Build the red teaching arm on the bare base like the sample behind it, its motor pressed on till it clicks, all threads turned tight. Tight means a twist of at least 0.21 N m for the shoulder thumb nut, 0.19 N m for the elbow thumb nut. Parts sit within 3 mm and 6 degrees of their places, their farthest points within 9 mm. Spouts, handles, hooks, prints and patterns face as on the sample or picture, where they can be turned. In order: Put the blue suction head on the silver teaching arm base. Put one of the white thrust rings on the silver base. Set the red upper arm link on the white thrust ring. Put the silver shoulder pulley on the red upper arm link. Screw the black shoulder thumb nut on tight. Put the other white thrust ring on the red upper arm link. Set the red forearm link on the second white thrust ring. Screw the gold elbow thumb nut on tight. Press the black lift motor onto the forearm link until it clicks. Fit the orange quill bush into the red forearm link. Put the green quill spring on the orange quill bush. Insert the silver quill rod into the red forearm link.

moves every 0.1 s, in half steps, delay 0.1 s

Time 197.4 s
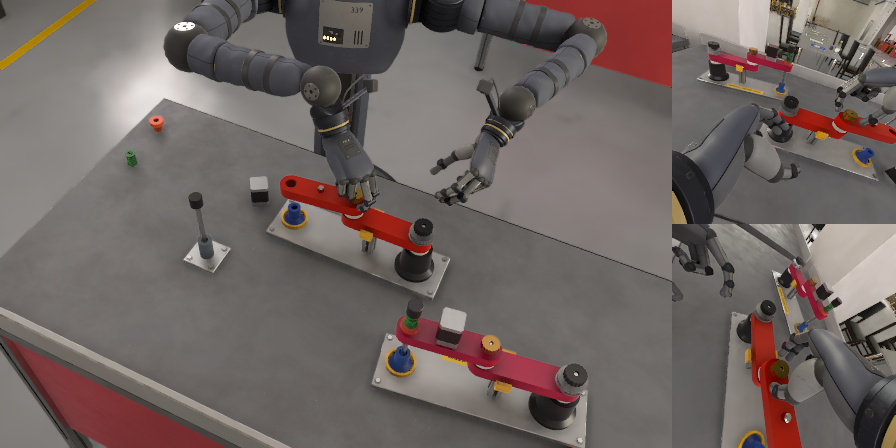C550 R522728463500600500559500419045t515517624i524576625m506577625r490540566l479539559e438690522 L566733477423564493491500600056t515489624i524418626m506418625r490460566l478460559e653704567

R497488499500508500500t500489500i500511500m500510500
R487482494500514500500
R472476490500524500500
R456476488500532500500
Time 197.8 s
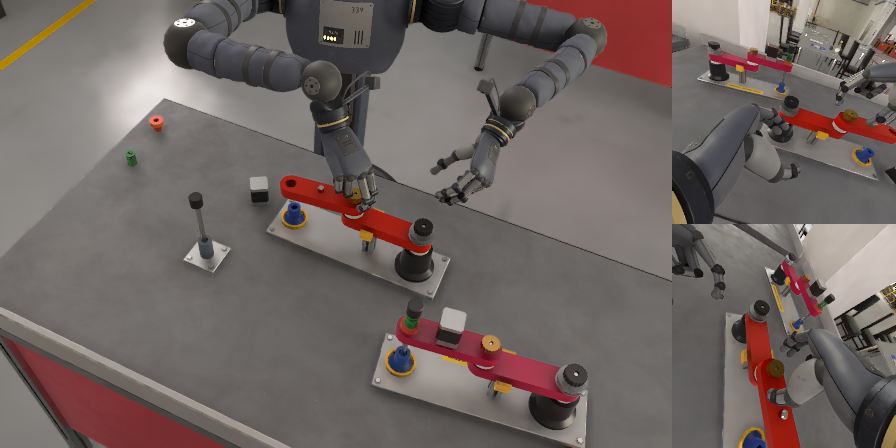C550 R520725462500600500551500414065t515507624i524587625m506586625r490540566l479539559e438688522 L566733477423564493490500600056t515489624i524418626m506418625r490460566l478460559e653704567

R444480491500534500500
R436488501500536500500
R434496512500538500500
R438504522500538500500
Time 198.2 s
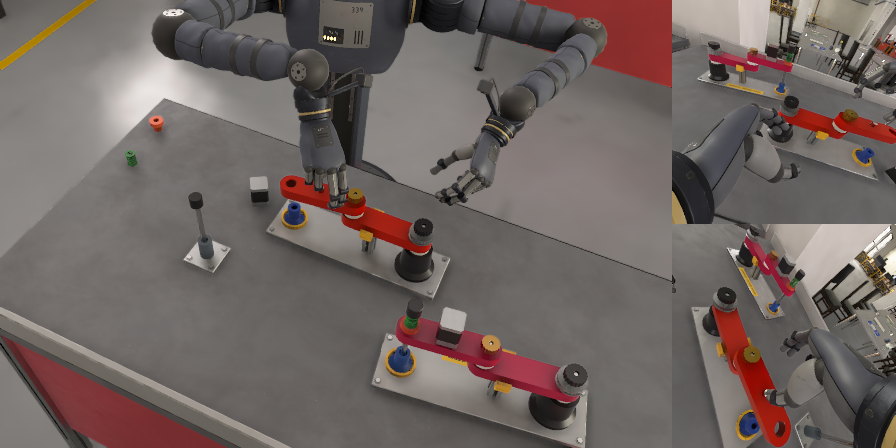C550 R506721462501600500523499403066t515506624i524587625m506587625r490540566l479539559e430684526 L566733477423564493491500600056t515489624i524418626m506418625r490460566l478460559e653704567

R444510532501536502500e463488520
R454520540501536502500e469490518
R462530544501536502500
R473538539501534502500
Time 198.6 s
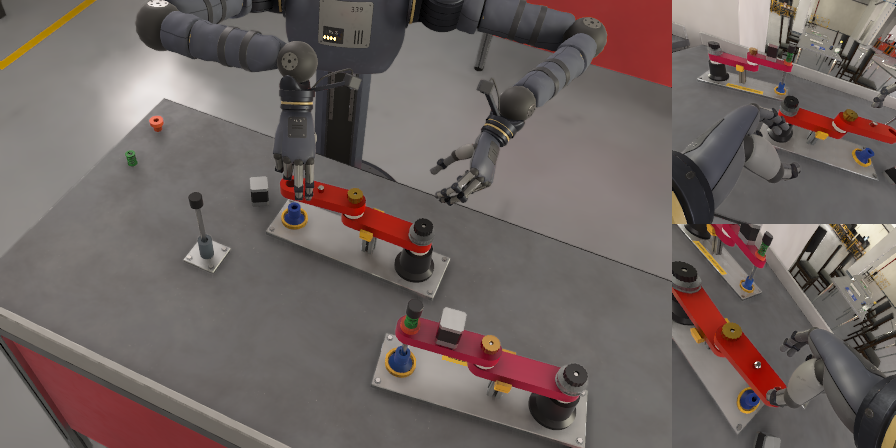C550 R495726470500600500495500400066t515506624i524587625m506587625r490540566l479539559e422683529 L566733477423564493491500600056t515489624i524418626m506418625r490460566l478460559e653704567

R484540530500530500500
R493536519502524499500
R498528508502516499500
R499516503501508502500
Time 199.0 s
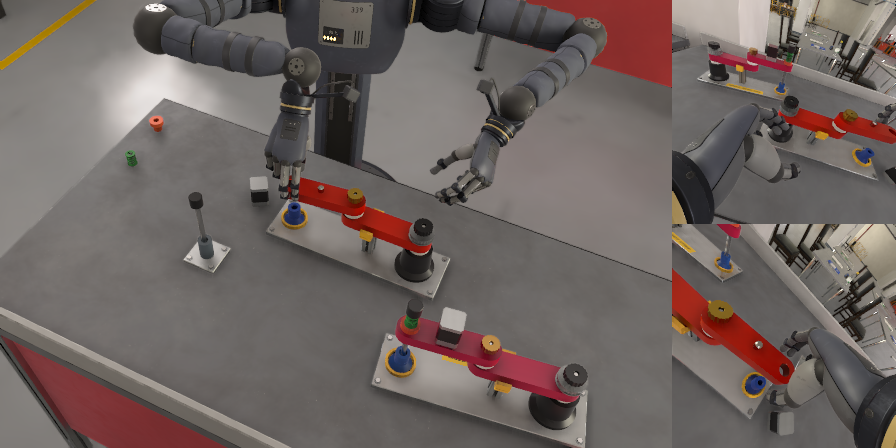C550 R493733474501600500478500402066t515506624i524587625m506587625r490540566l479539559e422685529 L566733477423564493490500600056t515489624i524418626m506418625r490460566l478460559e653704567

hold
R500500500
R500500500500500500500
hold
R501500502
R503500505
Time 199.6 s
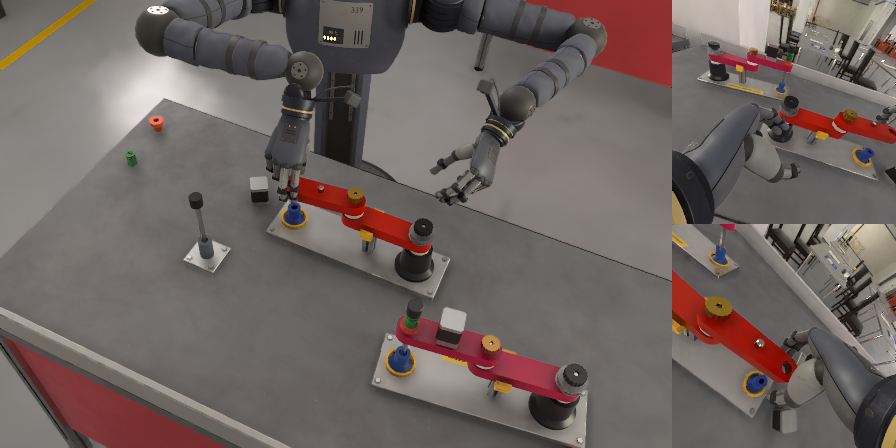C550 R493734474500600500475500403066t515506624i524587625m506587625r490540566l479539559e423686529 L566733477423564493490500600056t515489624i524418626m506418625r490460566l478460559e653704567

R504500509
R504500509
R503500508
R504500507
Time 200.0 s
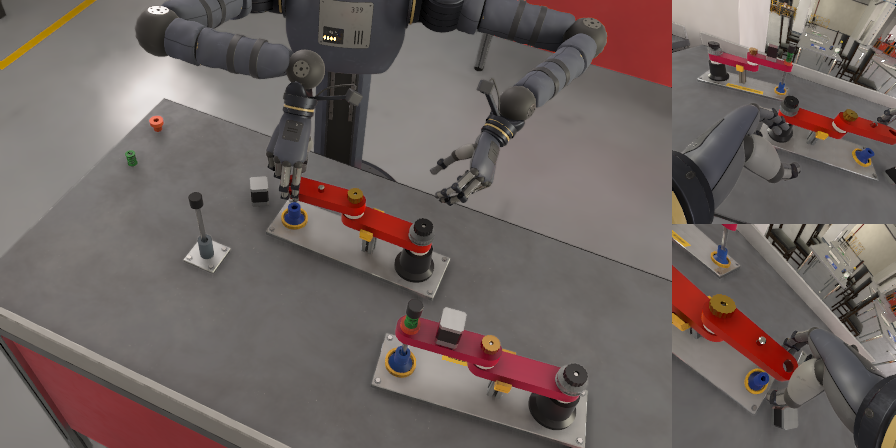C550 R494734476500600500475500403066t515506624i524588625m506587625r490540566l479539559e423686529 L566733477423564493490500600056t515489624i524418626m506418625r490460566l478460559e653704567

R503498505
R502498503i500499500
hold
hold
hold
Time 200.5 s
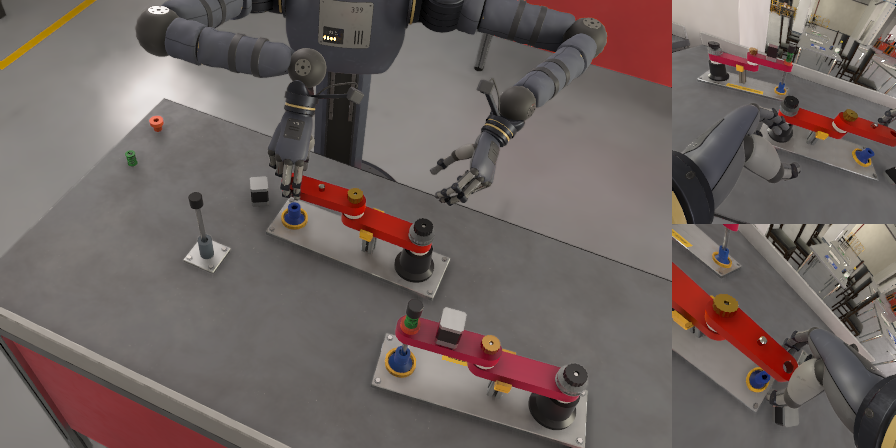C550 R494734477500600500475500403066t515506624i524588625m506587625r490540566l479539559e423686528 L566733477423564493490500600056t515489624i524418626m506418625r490460566l478460559e653704567

R501500504
R502500506
Ri500499501
hold
hold
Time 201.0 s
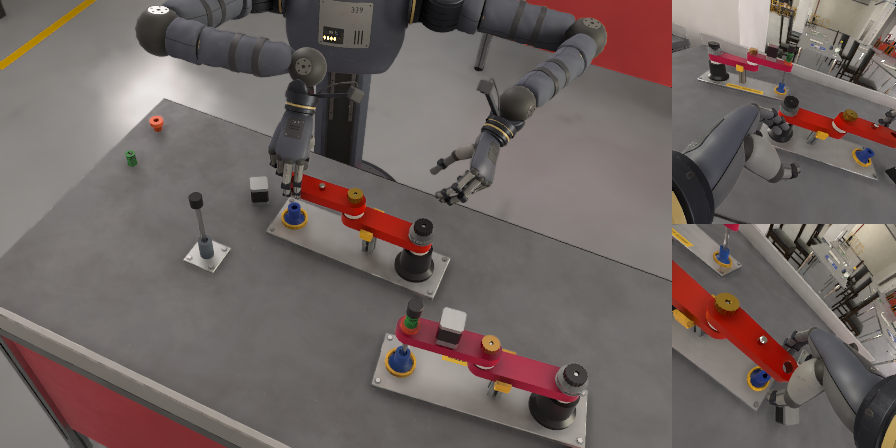C550 R494734478500600500475500403066t515506624i524588626m506587625r490540566l479539559e423686528 L566733477423564493490500600056t515489624i524418626m506418625r490460566l478460559e653704567

Ri500499500
hold
R498500497
R497500492i500499499
R497500492i500500499
Ri500501500
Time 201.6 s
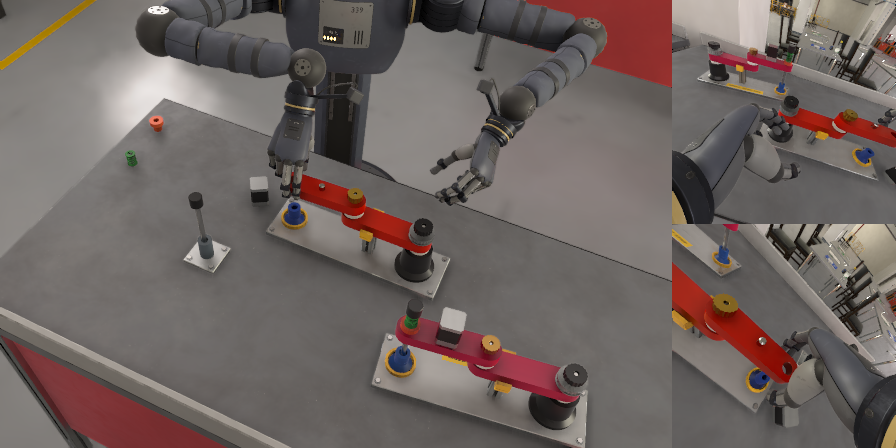C550 R494734477500600500476500403066t515506624i524586625m506587625r490540566l479539559e423686528 L566733477423564493490500600056t515489624i524418626m506418625r490460566l478460559e653704567

hold
hold
R500488500500494500500t500505500i500496500m500496500
R501474494500486500500t500506500i500489500m500495500e493484507
R505462482500478500500m500495500
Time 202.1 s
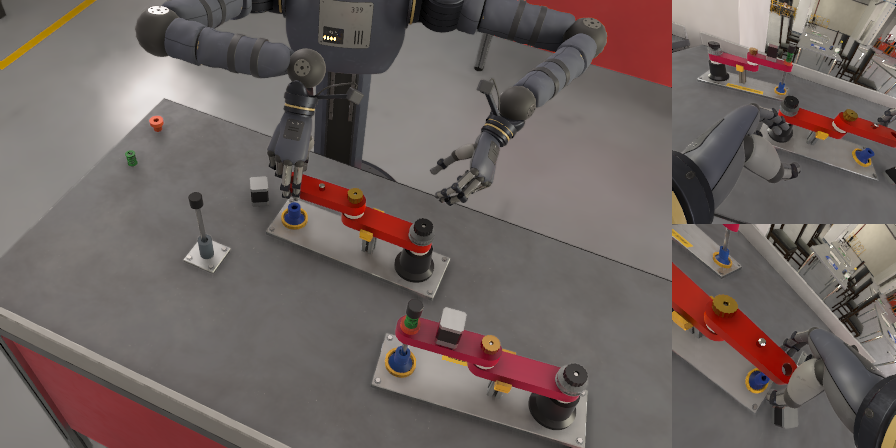C550 R494732476500600500479500402062t515509624i524585626m506585625r490540566l479539559e423685529 L566733477423564493490500600056t515489624i524418626m506418625r490460566l478460559e653704567

R510458472500470500500t500505500i500495500m500495500
R522462461499466498500t500504500i500498500m500495500
R533468455499464498500t500504500
R542478455500464500500t500502500i500498500m500499500
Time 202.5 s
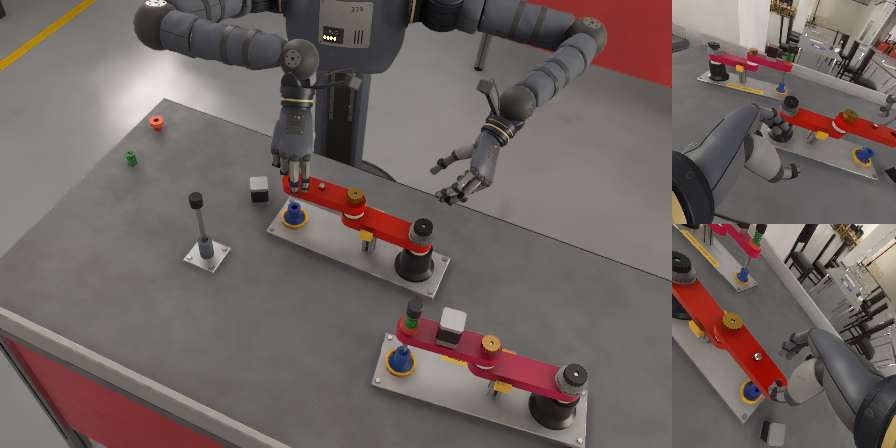C550 R497725471500600500498500400050t515514624i524577626m506579625r490540566l479539559e423683529 L566733477423564493490500600056t515489624i524418626m506418625r490460566l478460559e653704567

R551486462500464500500t500507499i500496499m500497499r500500498l500500499
R559494473500462500500t500502500i500499500m500498500r500500499l500500501
R563502483499462498500i500502500m501500500r500500501l500500501e535508484
R563510494497464499500m500501500r500500501e532510486
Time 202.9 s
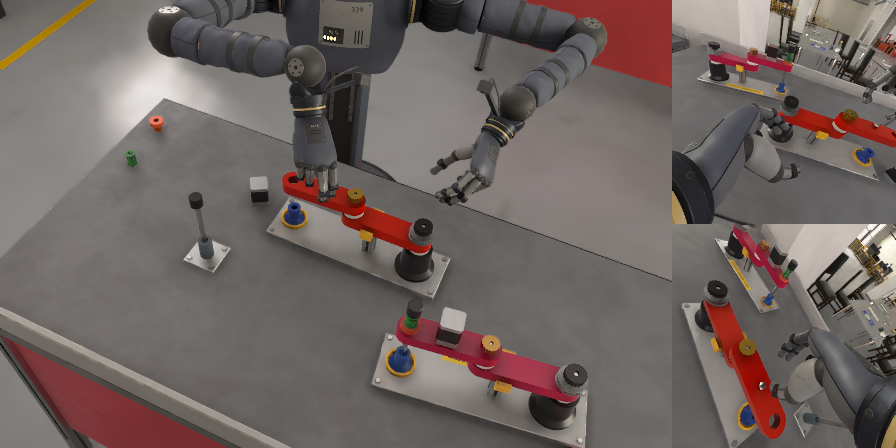C550 R509721462500600501530501405042t515519624i524575625m506576625r490540565l479539559e433685524 L566733477423564493490500600056t515489624i524418626m506418625r490460566l478460559e653704567

R558516505497466499500t500499500m500501500e532512486
R544522509500470500500
R530522509500476500500
R516518506499484498500
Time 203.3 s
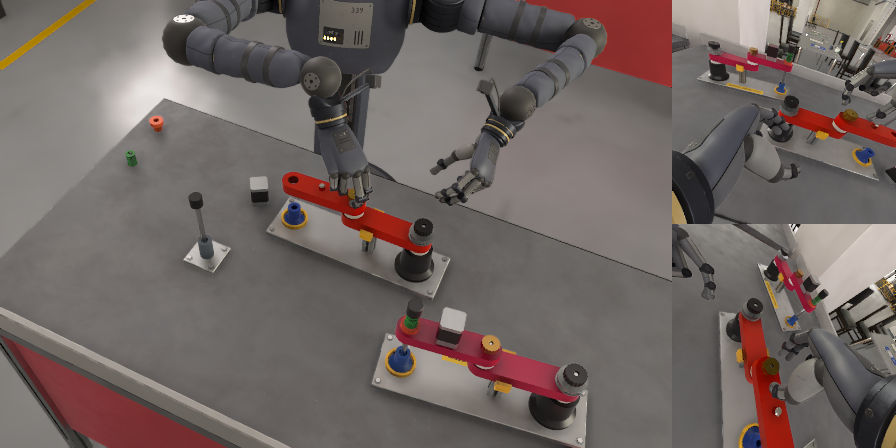C550 R520725462500600500550500414045t515517624i524577625m506577625r490540566l479539560e438687522 L566733477423564493490500600056t515489624i524418626m506418625r490460566l478460559e653705567

R504514502499490498500
R500506500
hold
hold
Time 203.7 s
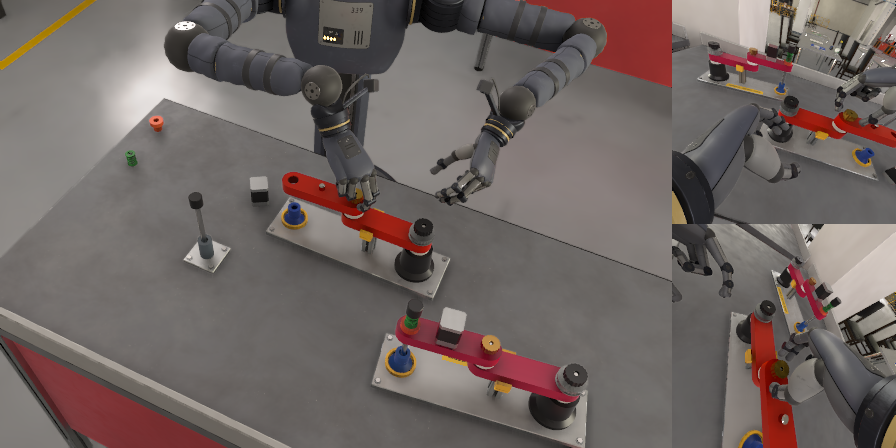C550 R522728463500600500558499418045t515517624i524577625m506577625r490540566l479539560e438690522 L566733477423564493490500600056t515489624i524418626m506418625r490460566l478460559e653705567

R501502502t500505500i500495500m500495500
hold
Ri500495500m500495500
Rt500504500i500495500m500495500
Ri500495500m500495500
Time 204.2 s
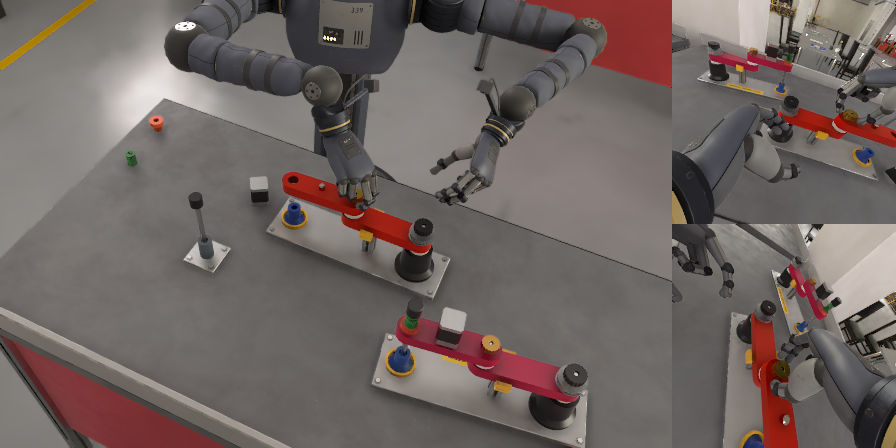C550 R522728463500600500558499418036t515522624i524572625m506572625r490540566l479539560e438690522 L566733477423564493490500600056t515489624i524418626m506418625r490460566l478460559e653705567

Rt500503500i500495500m500495500
Rt500504500i500495500m500495500
Ri500495500m500495500
Rt500499500i500499500m500499500
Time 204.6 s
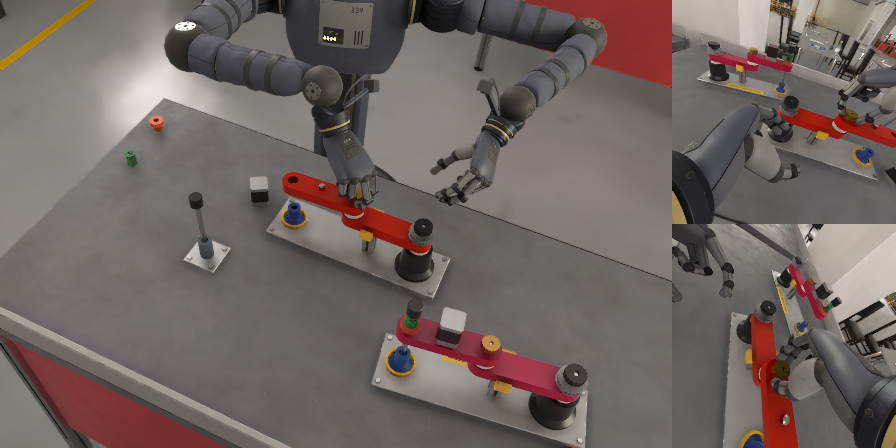C550 R523728463500600500558499418026t515525624i524565626m506566626r490540566l479539560e438690522 L566733477423564493490500600056t515489624i524418626m506418625r490460566l478460559e653705567

Rt501515496i499493498m500493497r500500498l500500498
Rt503531489i498486495m499486494r500500497l501500497
R498500501500502500500t505540482i497480492m499481491r500500497
R498500501500520500500t505538483m499481491r500500497l501501497
R500500500500540500500t505539482i496479492m500480490r500500497
R501500502500550500500r500500497l500500498
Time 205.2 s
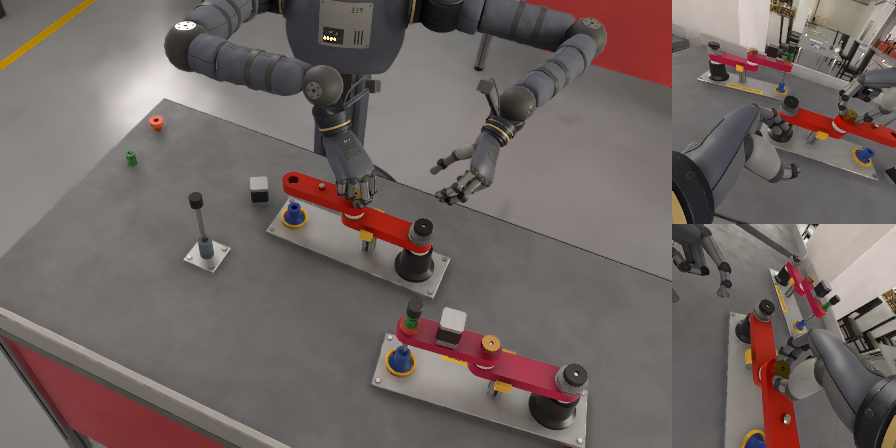C550 R522728463500600500552499415021t515528624i524564625m505565625r490540563l479539557e438689522 L566733477423564493490500600056t515489624i524418626m506418625r490460566l478460559e653705567

R499500503500552500500i497479492r500500497l500500498
R499500503501550502500
R498500501501550502500r500501497l500501498e536478496
R499500503500550500500
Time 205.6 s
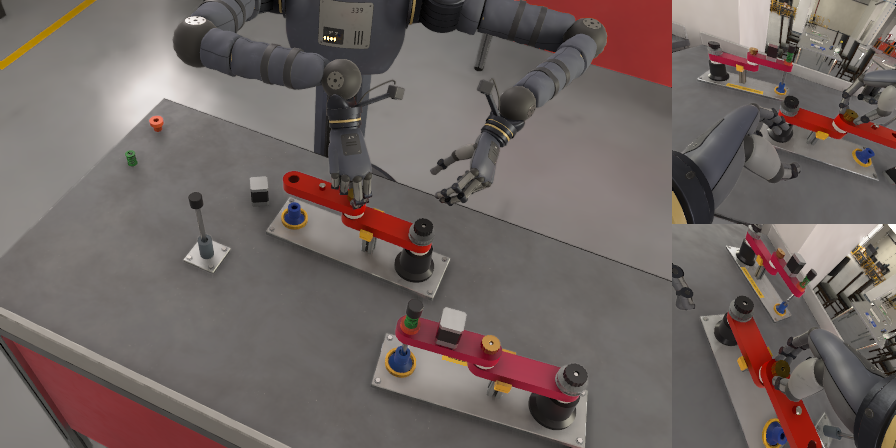C550 R522728463500600500517500401022t514528624i525563625m508565625r490540559l479540554e444686521 L566733477423564493490500600056t515489624i524418626m506418625r490460566l478460559e653705567

R499500503500550500500
R499500503502550499500t507539482m497479490r500501499l500501498 L498500501
R498500501500548500500
R498500501500530500500
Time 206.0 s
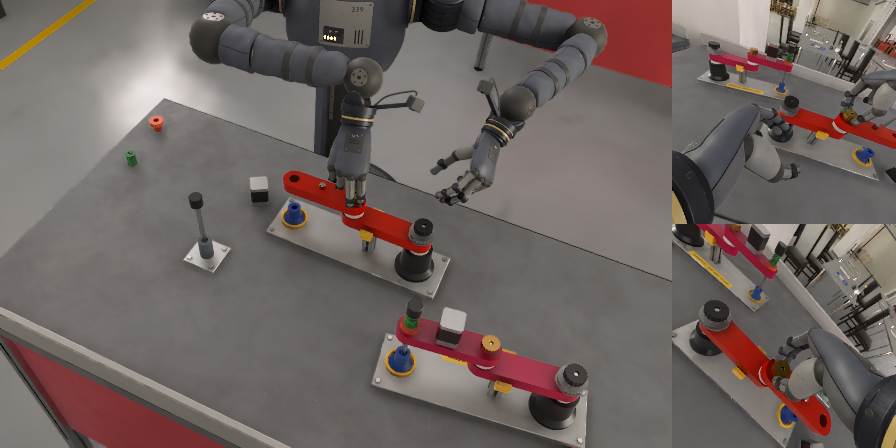C550 R522728463501600500475500403021t515528624i525563625m507565625r490541557l478541552e455683520 L566733477423564493490500600056t515489624i524418626m506418625r490460566l478460559e653704567

Rr499501499
hold
hold
R499500503501514502500
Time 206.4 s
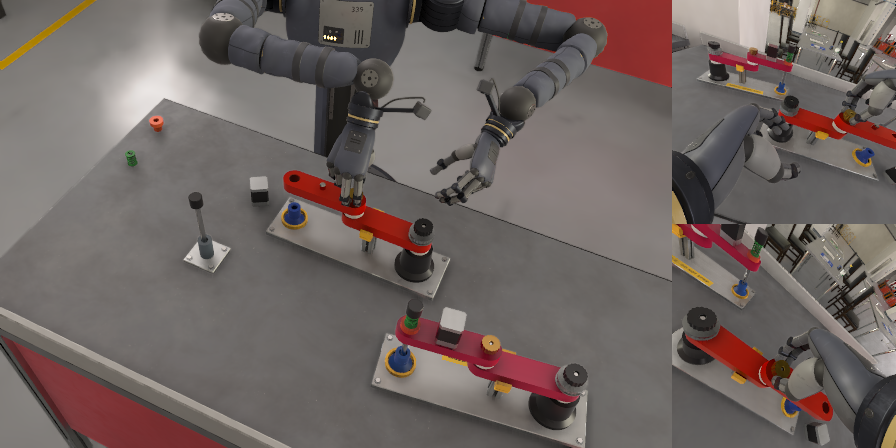C550 R522728463501600500466500406021t516528624i525563625m506564625r490542556l478542551e456683520 L566733477423564493490500600056t515489624i524418626m506418625r490460566l478460559e653704567

R499500503501528502500e532490501
R498500501500534500500
R499500503500534500500
R498500501500534500500
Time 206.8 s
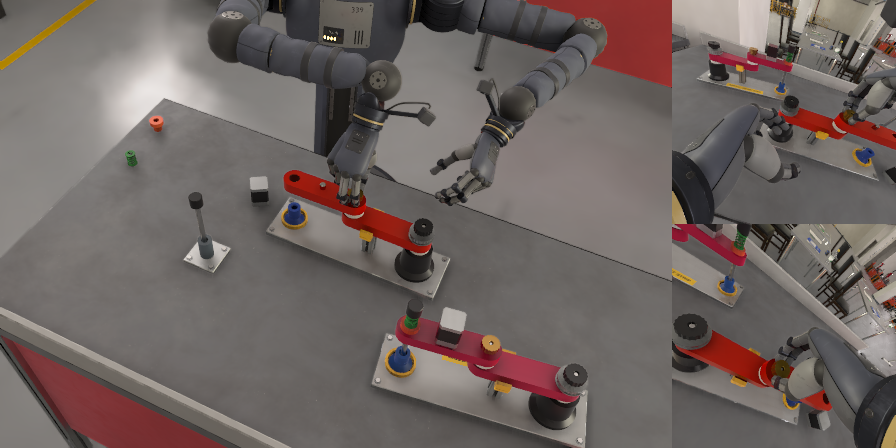C550 R522728463500600500451500413021t516528624i525563625m506564625r490542556l478542551e461681520 L566733477423564493490500600056t515489624i524418626m506418625r490460566l478460559e653704567

R498500501500534500500
R499500503500534500500
R499500503500532500500
R498500501500520500500
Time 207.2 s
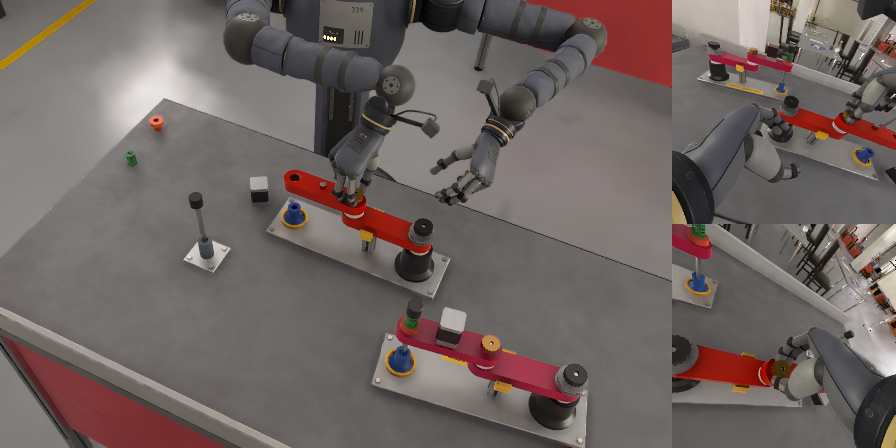C550 R522728463500600500430500429021t516528624i525563625m506564625r490542556l478542551e468682520 L566733477423564493490500600056t515489624i524418626m506418625r490460566l478460559e653704567

hold
hold
hold
R498500501500514500500
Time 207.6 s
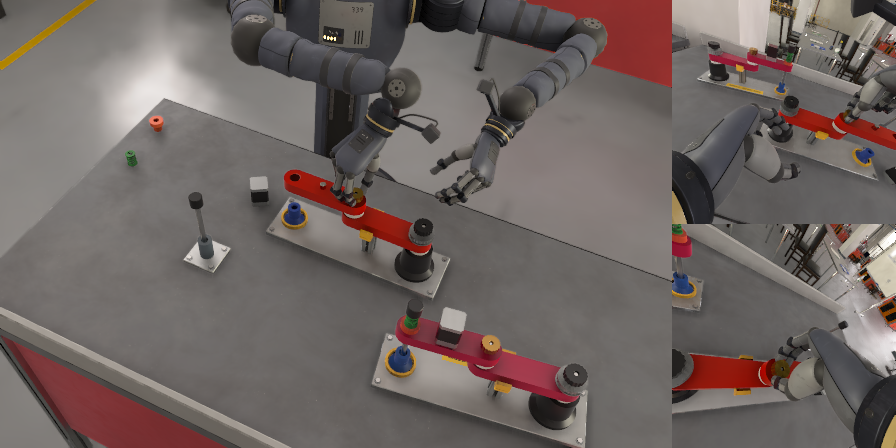C550 R522728463500600499424500435021t516528624i525563625m506564625r490542556l478542551e471683520 L566733477423564493490500600056t515489624i524418626m506418625r490460566l478460559e653704567

R498500501500530500500
R498500501500536500500
R499500503500534500500
R499500503500534500500
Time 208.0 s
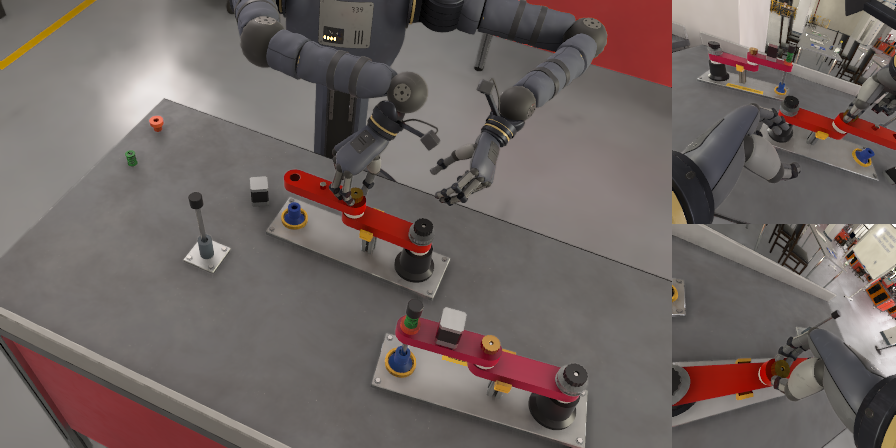C550 R522728463500600499412500453021t516528624i525563625m506564625r490542556l478542551e478685521 L566733477423564493490500600056t515489624i524418626m506418625r490460566l478460559e653704567

R498500501500532500500
R499500503501520502500
hold
R498500501
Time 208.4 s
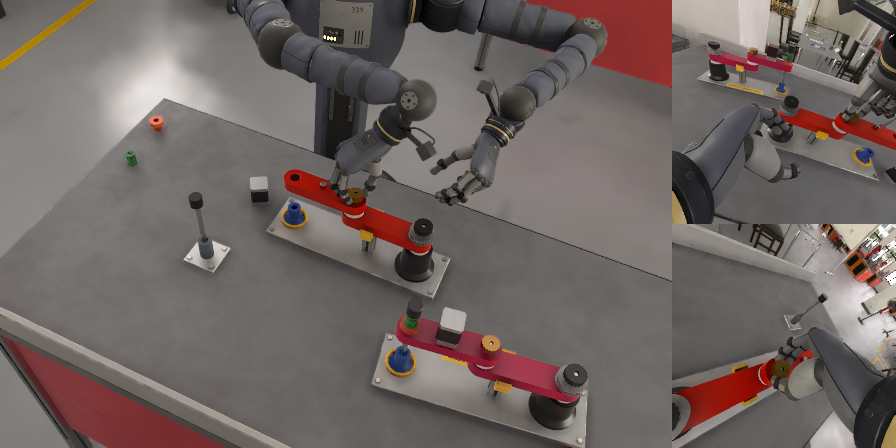C550 R522728464500600500405500470021t517528624i525563625m506564625r490542556l478542551e484686522 L566733477423564493490500600056t515489624i524418626m506418625r490460566l478460559e653704567

hold
R499500503500502500500i495479491m499481491r500501500e502490503
R498500501500514500500e520490508
R498500501500524500500
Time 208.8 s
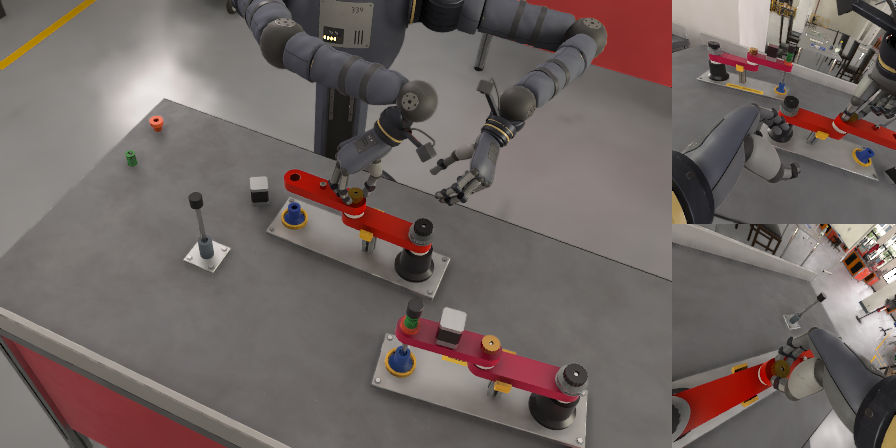C550 R522728464500600500404500471021t517528624i524564625m505563625r490543556l478542551e485685522 L566733477423564493490500600056t515489624i524418626m506418625r490460566l478460559e653704567

R499500503500518500500t502539481e525498510
hold
hold
Rt500539482
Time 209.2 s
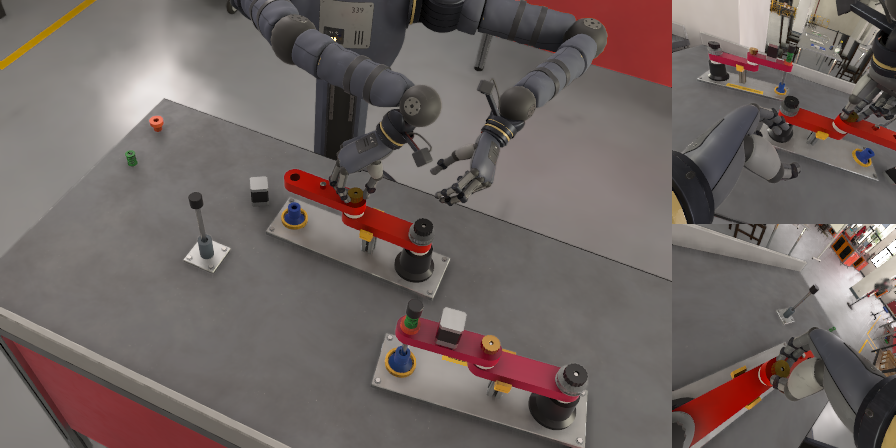C550 R522728463500600500402500482021t518528624i522564625m504563625r490543556l478542551e490684524 L566733477423564493490500600056t515489624i524418626m506418625r490460566l478460559e653704567

Rt499530488i499483494m501487494
R498498501t500511497i500494498m501495498
R500496500t500499500i500501500m500501500
Rt500498500i499502500m499502500
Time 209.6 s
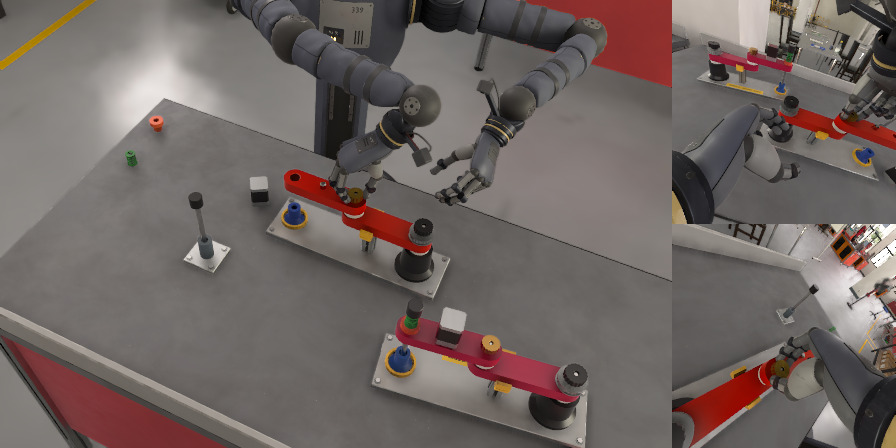C550 R522728464500600500402500483024t518526624i523565625m505564625r490543556l478542551e490684524 L566733477423564493491500600056t515489624i524418626m506418625r490460566l478460559e653704567

R500498500500494500500t500497500i499503500m499503500
R500498500500470500500t500497500i499504500m499503500
R497498499500446500500t498491500i500511500m501511500r500498503l500499504
R497498499499434498500i501508500r500499503l500499503
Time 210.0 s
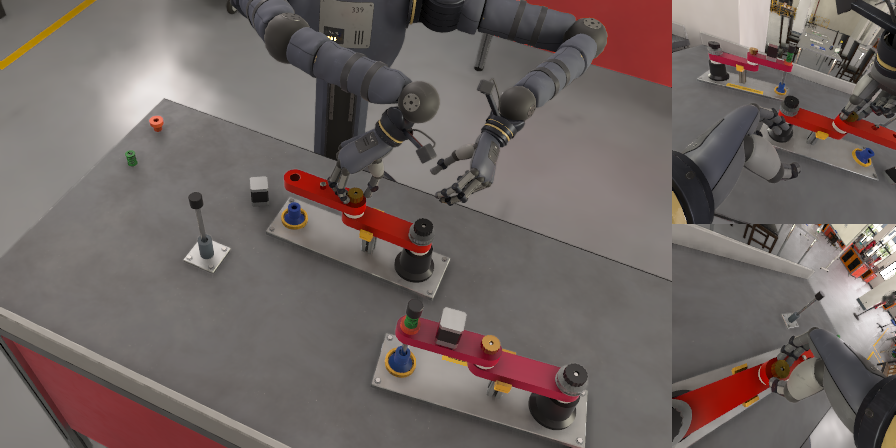C550 R522728463500600500408500462035t518522624i522572626m504570625r490543557l478541552e482682522 L566733477423564493491500600056t515489624i524418626m506418625r490460566l478460559e653704567

R498500501499432498500t498495500m502507500r500498506l501498506
R501500502500432500500t498499500r500500504l500499503
R501498502500432500500r500500504l500500503
R500498500500432500500m501500500r500500502l500500502
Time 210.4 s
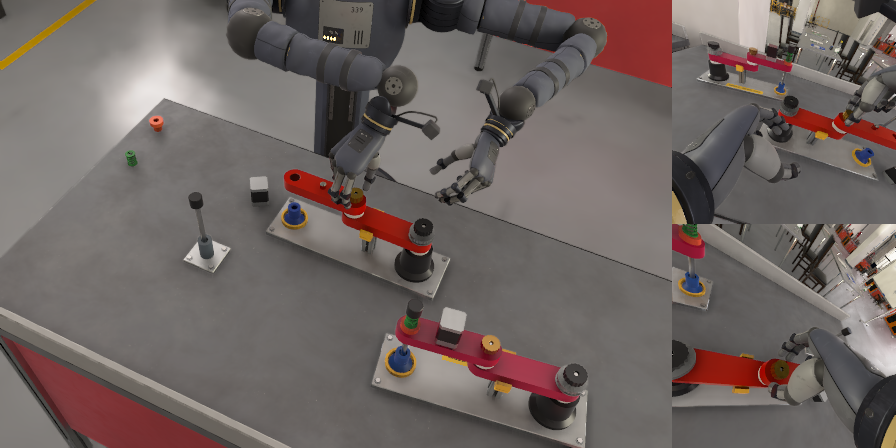C550 R522728463500600500434500425045t516517624i523577626m506576625r490541562l478539557e469680521 L566733477423564493491500600056t515489624i524418626m506418625r490460566l478460559e653704567

R497500499500432500500r500500502
R498502501502432499500l501500501e433502503
R500500500502432499500r500499501l501500501
R500498500500432500500r500499501
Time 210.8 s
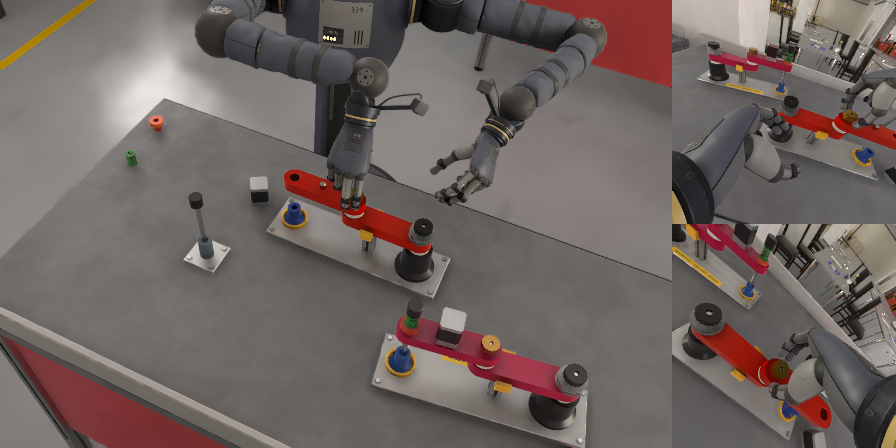C550 R522728464500600500481500402045t515517624i523577626m506576625r490541565l478539558e454680521 L566733477423564493491500600056t515489624i524418626m506418625r490460566l478460559e653704567

R500500500499436498500
R498500501499460498500r500500501
R497500499r500500501
hold
